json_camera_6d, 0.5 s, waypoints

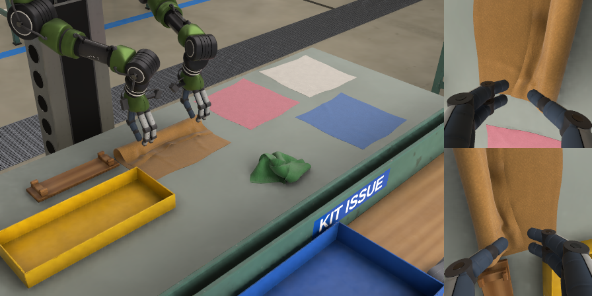R -231 -30 1598, 13 90 41, 67 23 -71, 27, tips 0 -23 146, 12 21 146, -12 21 147. L -81 -104 1717, 12 90 41, -67 -23 70, 26, tips 0 22 145, 12 -21 147, -12 -22 147. Base. Camera 1724, 2 -84 -54
{"right": {"position": [-0.231, -0.030, 1.598], "rotation": [0.732, -0.361, 0.578, 0.669, 0.226, -0.708], "gripper": 0.027, "thumb": [0.000, -0.023, 0.146], "index": [0.012, 0.021, 0.146], "middle": [-0.012, 0.021, 0.147]}, "left": {"position": [-0.081, -0.104, 1.717], "rotation": [-0.730, 0.362, -0.579, -0.672, -0.228, 0.704], "gripper": 0.026, "thumb": [0.000, 0.022, 0.145], "index": [0.012, -0.021, 0.147], "middle": [-0.012, -0.022, 0.147]}, "base": [0.000, 0.000, 0.000]}

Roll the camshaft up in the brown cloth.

{"right": {"position": [-0.237, -0.038, 1.603], "rotation": [0.726, -0.361, 0.585, 0.631, 0.013, -0.775], "gripper": 0.027, "thumb": [0.000, -0.023, 0.146], "index": [0.012, 0.021, 0.146], "middle": [-0.012, 0.021, 0.146]}, "left": {"position": [-0.088, -0.113, 1.723], "rotation": [-0.730, 0.360, -0.581, -0.629, -0.019, 0.778], "gripper": 0.026, "thumb": [0.000, 0.022, 0.145], "index": [0.012, -0.021, 0.147], "middle": [-0.012, -0.021, 0.147]}, "base": [0.000, 0.000, 0.000]}
